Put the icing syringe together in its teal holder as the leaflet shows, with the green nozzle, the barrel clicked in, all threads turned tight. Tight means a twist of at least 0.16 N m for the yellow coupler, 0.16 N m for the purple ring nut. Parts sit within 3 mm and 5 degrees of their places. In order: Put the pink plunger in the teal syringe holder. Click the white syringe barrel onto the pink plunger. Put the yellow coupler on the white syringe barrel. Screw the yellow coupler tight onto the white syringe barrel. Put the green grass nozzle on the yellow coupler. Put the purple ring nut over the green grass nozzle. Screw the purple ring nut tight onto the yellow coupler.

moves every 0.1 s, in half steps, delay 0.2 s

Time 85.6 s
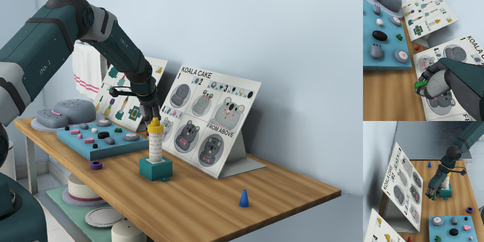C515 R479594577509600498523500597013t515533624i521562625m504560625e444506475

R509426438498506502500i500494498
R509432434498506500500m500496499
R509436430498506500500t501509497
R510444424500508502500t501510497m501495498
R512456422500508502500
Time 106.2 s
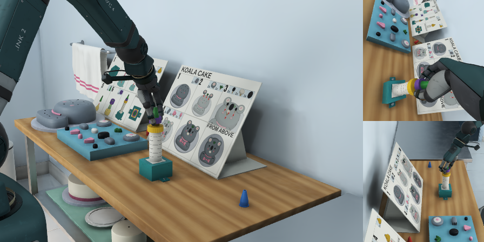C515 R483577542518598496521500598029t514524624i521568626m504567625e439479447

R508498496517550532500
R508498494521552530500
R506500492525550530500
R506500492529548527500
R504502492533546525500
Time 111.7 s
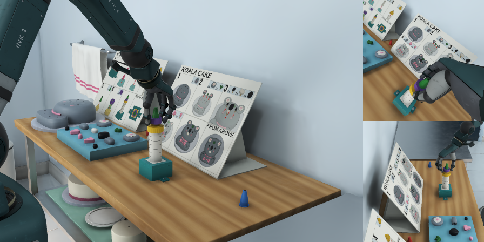C515 R484577542489599509562499578038t515519624i521572626m504573625e440478446

R484502498491414430500
R486506494502420422500
R488508490512432422500
R492504492511462450500
R496500498504488482500
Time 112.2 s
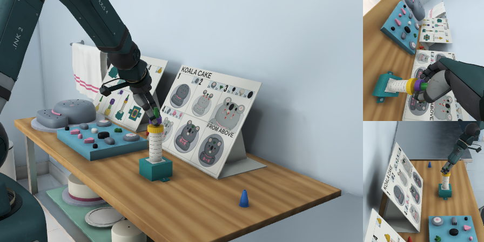C515 R483577542549587509485499599039t515520624i521574626m504573625e436477445

hold
R500502500
R500502500500500500500
hold
Rt500506500i500494500m500496500
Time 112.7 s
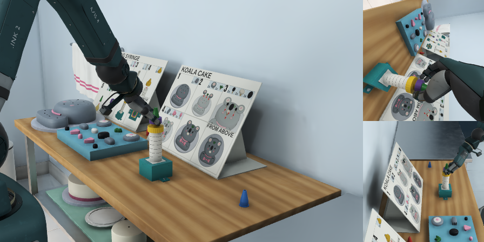C515 R483577542564573522468500595039t515520624i521574626m504573625e435476444

Rt500501500
Ri500494500m500496501
Ri500494500m500496501
Ri500499500m500495500
Rm500494500
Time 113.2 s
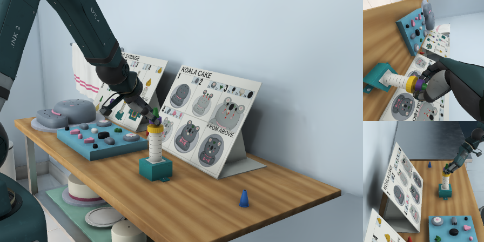C515 R483577542564573522467500595033t515521625i521568626m504569626e435476444

Rt500502499i500497499m500499499
Rt500506499i500494499m500499499
Rt501510498i500492498m500498498
Rt501512498i500491498m500496499
R502498500496508512500t501510499i499492498
R506498504491522532500t501508499i499494498m501497499
R508496506489534544500
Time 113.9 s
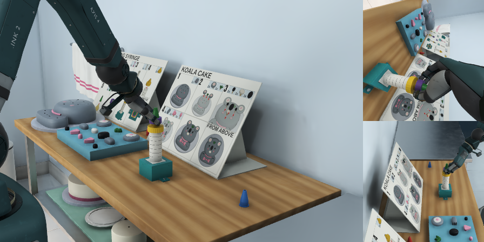C515 R482577542564573522467500595029t515522624i522566626m504566625e435476444

R508496506491542548500
R508496504497544546500i500494499
R510496502501546542500
R510498502503548540500
R508498500507550538500
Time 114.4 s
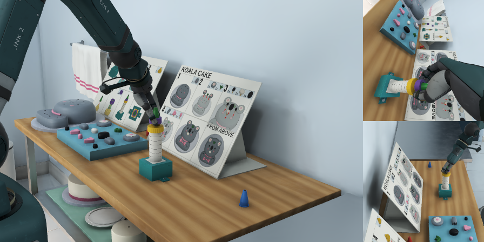C515 R483577542536593501498500600029t514522624i521566625m504566625e437478446

R508498498511552536500
R508500498515552534500
R508500496517552532500t503509499i499493498
R508500494521552532500t503510498
R506500494525550530500i499492498
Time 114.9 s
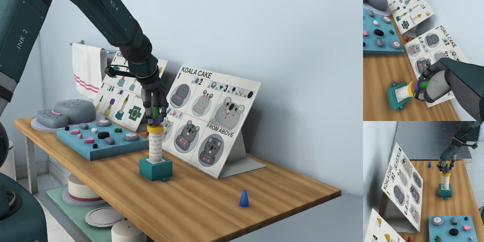C515 R484577542501600500545500590029t514522624i521565626m505566625e440479447

R506500492527550527500t502511498
R504502490531548527500
R504502490535546525500t502510498
R502504490540542523500
R500504490544540523500
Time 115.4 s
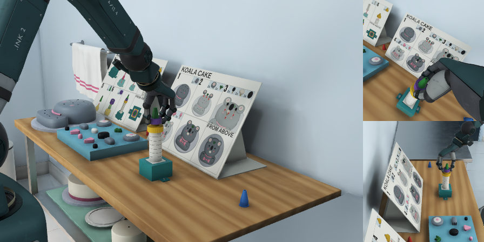C515 R484577542479594528581500559028t515523624i521566626m504566625e440477444

R500504492534528517500t501505499i500496499m500498500
Rt501500500i500499500m500499500
R498500504484486492500t501498500i500502500m500502500
R498498512449456473500t501497500i500504500m500504500
R496496514435432459500t500496500i500504500m500505501
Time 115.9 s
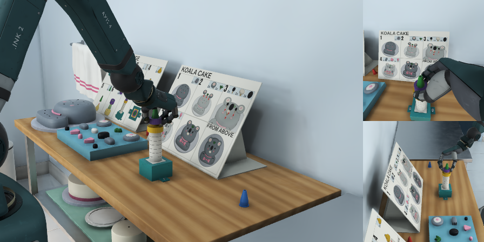C515 R485577541478576561594500534030t514521624i521566626m505566625e440477443

R494494514439418451500
R490494510451412447500t500501500i500505499m500503500
R488496508463408443500i500503499
R486500504475408438500m499502500
R484502500485410432500
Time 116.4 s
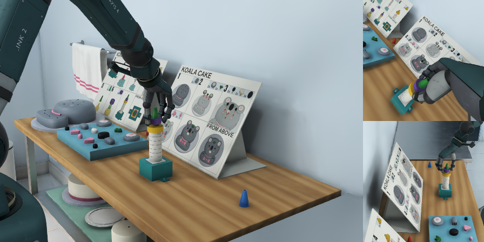C515 R484577542494600506556499583039t515518624i521572626m505572625e440479446

R486504494496416424500t500501500
R486508490510424418500
R490506492513446432500t500505500i500495500m500495500
R494502496507476466500
Rt500501500i500495500m500495500
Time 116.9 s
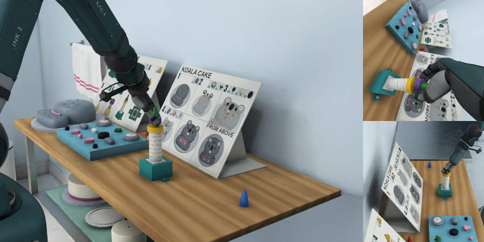C515 R483577542555582514478499597039t515520624i521574625m504573625e436477444

Rt500499500i500495500m500495500
Ri500498500m500495500
R502500500498500500500i500501500m500498500
Rt500506499i500498499m500500499
Rt500510498i500495499m500500499
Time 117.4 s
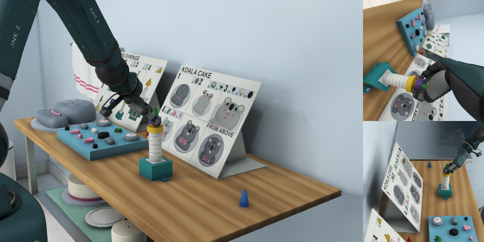C515 R483577542565572523467500594031t516521625i521568626m504566625e435476444

Rt500508499m500498499
hold
R500500500498508512500i499495499
R504500504493522532500
R506498506489534546500t501507499
R508496506491540548500t502508499i500495499
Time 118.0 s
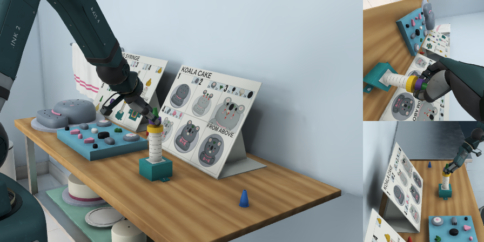C515 R483577542563575521469500595029t515523624i521567625m504567625e435476444

R508496504495544546500
R508498504499548544500
R510498504503548540500t503508499
R508498502507550538500
R508498500511552536500t504510498i500494498m500498499
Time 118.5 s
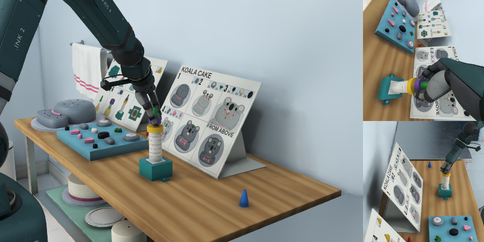C515 R483577542529596498507500600029t514523624i521567625m504566625e438478447

R508498498515552534500
R508498498517552532500
R508500496521552532500t503510498i499493499
R506500494525552530500
R506500492529550527500
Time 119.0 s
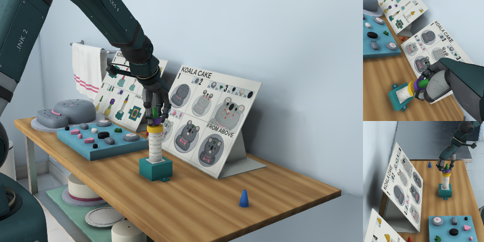C515 R484577542495600503553500585028t515523624i522567625m504566624e440479447

R504502492533548527500t503509498i500493498m501499500
R504502492535546525500t503508498i500494498
R502502492540542523500t503507498
R500506490544540523500t503509498
R500506492534528517500t501505499i500497499m500499500
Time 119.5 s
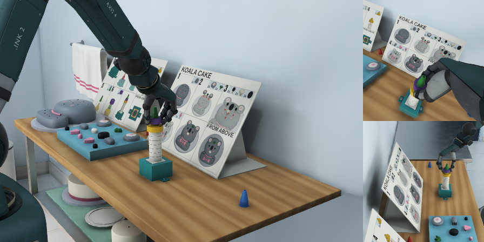C515 R485577542478590537585500552029t515523624i521567626m504566624e440477444

R500504496514512508500t500501500i500500501m500499500
R498502504484488492500t500498500i500502500m500501500
R498498512449456473500t501496500i500504500m499504500
R496496516433432459500
R492494516437418453500t500499500i500505500m500504500
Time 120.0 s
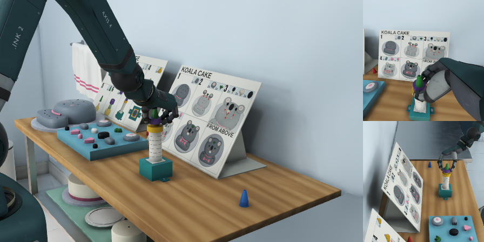C515 R485577541478580556593499538032t515521624i522568626m505567624e439477443

R490494510451412447500t500501500
R488496506465408443500t500502500m500502501
R486500504475408436500
R484502500485410432500
R486506494496416424500
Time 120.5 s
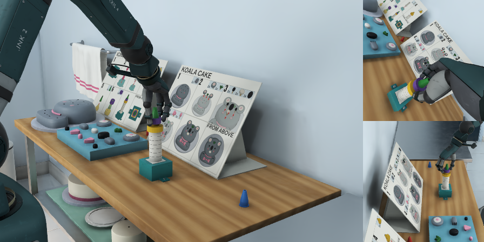C515 R484577542504600499540499591039t515519624i522574626m504572625e440479447

R486508490508424418500
R488506492513446432500i500499500
R494502496507476466500
R500500500502494492500
hold
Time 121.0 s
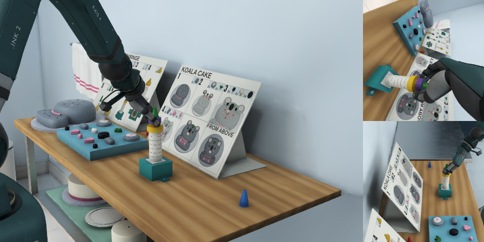C515 R483577542563575521469500595038t515520624i522574626m504573625e436476444

hold
hold
R500500500t500505500i500494500m500495500
hold
Ri500494500m500495500
Rt500499500i500499500m500495500
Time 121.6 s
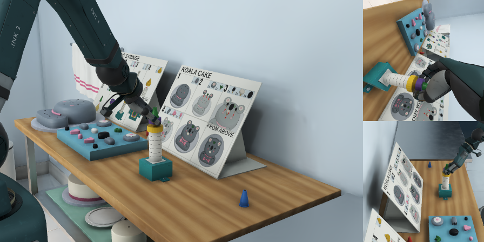C515 R483577542565572523467500594036t515521624i521572626m504572625e435476444

Rt500502499i499497499m500499499
Rt500507499i499494499m500499499
Rt501512498i499492498m500498499
hold
R500500500498502504500t501511498i500492498m500496499
R502500502494514522500
R506498504489530540500
R508496506489538548500
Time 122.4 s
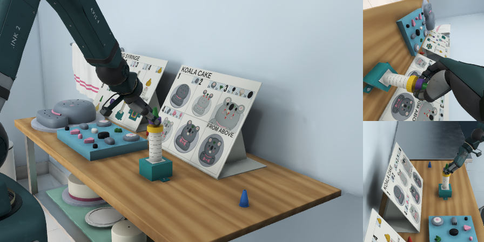C515 R483577542564573522468500595029t515524624i521568626m504568625e435476444

R508498506493542548500
R508498504499546544500
R508498504503548542500
R510498502505550540500
R510498500509552538500
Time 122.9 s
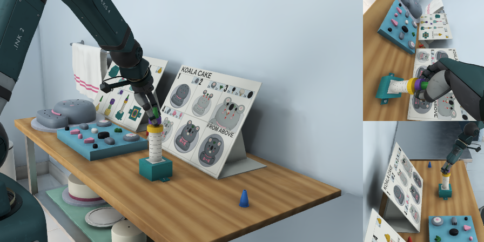C515 R483577542533594499503500600028t514524624i521567626m504567625e438478446

R508500498513552536500
R508500498515552534500
R508500496519552532500
R508500494523552530500
R506500494527552529500t504511498m500498500
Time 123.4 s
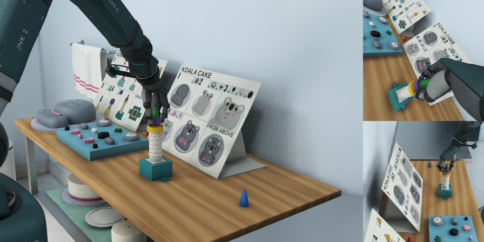C515 R484577542497600501549500587028t514524624i522567626m504566625e440479447

R506502492531550527500
R504502490535548525500
R502504490539544525500
R502506490542542523500
R500508490542536521500t502508498i499495498m500497499
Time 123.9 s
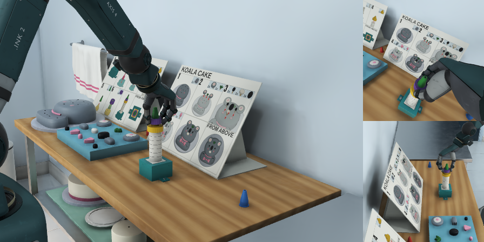C515 R484577542479593529581499559028t515524624i522567626m504567625e440477444

R498506494526520513500t501503500i500498500m500499500
R498506500502502504500t500499500i500501500m500501500
R496502508470478487500t500497500i500503500m500503500
R496498514443452473500t500496500i500505500m499504501
R496496516439438463500
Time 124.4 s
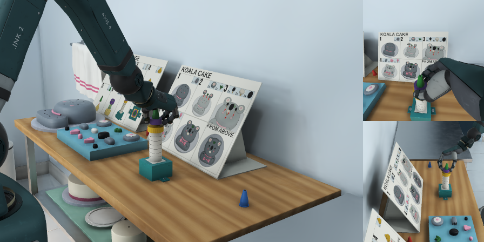C515 R485577541478576562594499534031t515522625i521568626m504568625e440477443

R494494512447430459500t500499500i500503500m500502500
R492494510457426457500t500501500
R490496508467424455500
R488500504475422450500
R486500502483422446500
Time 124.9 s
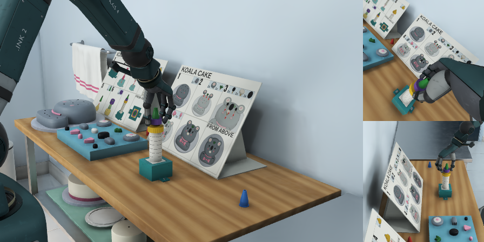C515 R484577542490599508560499580039t515519625i521573626m504573625e440479446

R486502498491424440500
R488504496497428436500
R488506494507436432500
R490506492513446432500t500506500i500494500m500495500
R494504494509468456500t500502500
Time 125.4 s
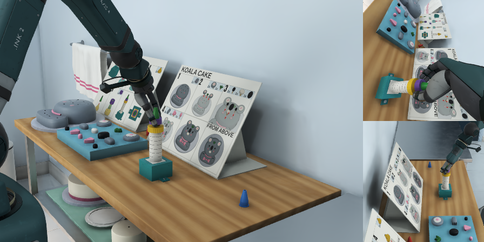C515 R483577542542591504492499600038t515520625i521573626m504573625e437478446

R498502498504488484500i500494500m500495500
Ri500494500m500495500
Ri500499500m500495500
Rt500503499i500498499m500500499
Rt500508498i500496498m500500499
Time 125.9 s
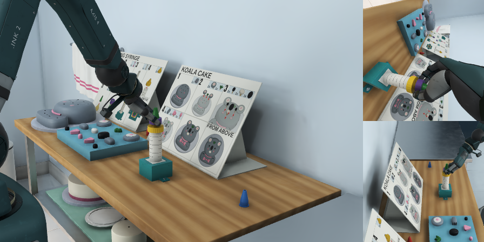C515 R483577542566572523466500594031t515520625i521567626m504567626e435476444

Rt501512498i499493498m500498499
R500500500498502504500t501512498i499492498m500497499
R502498502494514522500
R506496506489530540500m500497499
R508496506489538548500
R508496506493544548500
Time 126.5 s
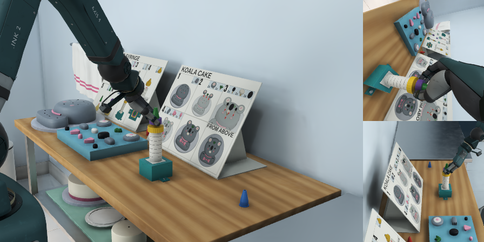C515 R483578542561577519471500596029t514522624i521566625m504567625e436477444

R508496504497546546500
R508496502501548542500
R508498502507550540500
R508498500509552538500
R508498498513552536500
